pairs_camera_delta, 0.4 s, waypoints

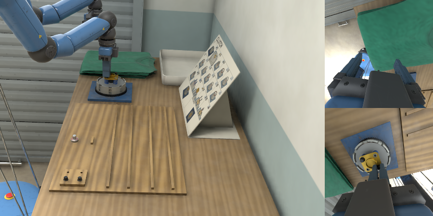R -232 -145 1731, -7 89 45, -7 45 -89, 9. L -321 -327 1990, -7 89 46, 93 22 -28, 94. Base. Camera 777, 7 -89 -46

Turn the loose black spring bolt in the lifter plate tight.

R: position x=+0 y=+0 z=+0 rotation rx=-3.4 ry=+43.9 rz=+22.6 grip=-3 | L: position x=+1 y=+1 z=+0 rotation rx=-0.3 ry=+0.3 rz=-0.3 | base forward=+0 left=+1 turn_left=+0.0
